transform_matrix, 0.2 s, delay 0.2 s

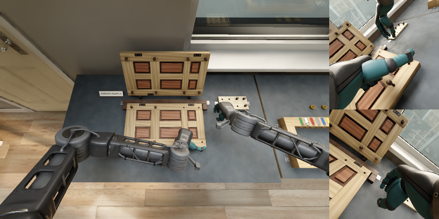R 460 -281 81, 0 0 -100, 100 0 0, 26, tips 16 26 124, 24 67 125, 6 67 125, -10 40 66. L 329 -101 63, 1 0 -100, -92 39 -1, 0, tips 109 -41 66, 20 -42 64, 5 -41 64, -10 -38 58. Base. Head 0 69. Camera 216 0 786, 36 0 -93, 0 -100 0
right matrix: -0.001 1.000 -0.002 0.460 1.000 0.001 -0.004 -0.281 -0.004 -0.002 -1.000 0.081; gripper: 0.026; thumb: 0.016 0.026 0.124; index: 0.024 0.067 0.125; middle: 0.006 0.067 0.125; ring: -0.010 0.040 0.066
left matrix: -0.393 -0.920 0.008 0.329 -0.920 0.393 0.004 -0.101 -0.007 -0.005 -1.000 0.063; gripper: 0.000; thumb: 0.109 -0.041 0.066; index: 0.020 -0.042 0.064; middle: 0.005 -0.041 0.064; ring: -0.010 -0.038 0.058
base: 0.000 0.000 0.000
head: -0.001 1.200

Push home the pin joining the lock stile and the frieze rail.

right matrix: -0.001 1.000 0.000 0.526 1.000 0.001 -0.003 -0.362 -0.003 0.000 -1.000 0.081; index: 0.024 0.068 0.125
left matrix: -0.401 -0.916 0.007 0.326 -0.916 0.401 0.004 -0.113 -0.006 -0.005 -1.000 0.063; index: 0.020 -0.041 0.064
head: 0.000 1.200
